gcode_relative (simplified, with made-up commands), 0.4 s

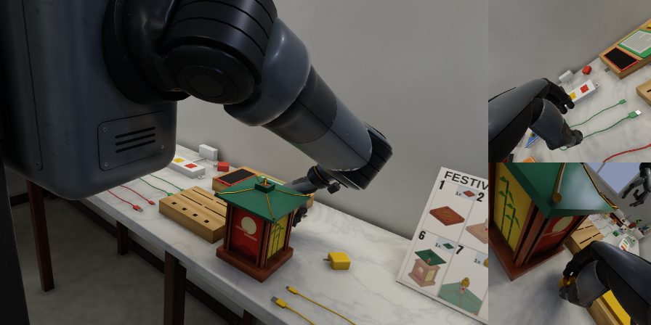R 584 -130 54, 0 0 -100, -29 96 0, 19, tips 17 28 123, 25 63 125, 6 64 124, -13 40 60. L 539 380 208, -1 0 -100, -100 0 1, 42, tips 16 -17 124, 26 -76 124, 6 -76 124, -13 -40 67. Base. Camera -208 -432 537, 81 47 -36, 53 -84 10

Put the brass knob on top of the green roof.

T1 G91 G1 X-3.0 Y2.7 Z88.3 A-0.1 B0.1 C11.6 S3.1
T1 M100 (thumb) 1.1 8.2 -6.0
T1 M100 (index) -1.0 -5.1 -2.6
T1 M100 (middle) 0.0 -4.4 -2.9
T1 M100 (ring) -0.1 1.1 -2.1
T2 G91 G1 X0.0 Y0.0 Z0.0 A0.0 B0.0 C0.0 S42.2
